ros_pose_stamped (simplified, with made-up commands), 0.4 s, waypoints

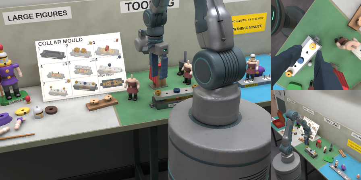R 418 7 151, 0 0 -100, 98 19 0, 38. Base. Camera -647 600 691, 81 -37 -45, -44 -90 -5
pose: {position: {x: 0.4182, y: 0.0071, z: 0.1515}, orientation: {x: -0.636, y: -0.771, z: -0.001, w: 0.001}}
gripper: {position: 0.0377}
base: {forward: 0.0000, left: 0.0000, turn_left: 0.000}

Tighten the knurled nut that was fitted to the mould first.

pose: {position: {x: 0.4182, y: 0.0070, z: 0.1534}, orientation: {x: -0.636, y: -0.772, z: 0.000, w: 0.002}}
base: {forward: 0.0000, left: 0.0001, turn_left: 0.000}
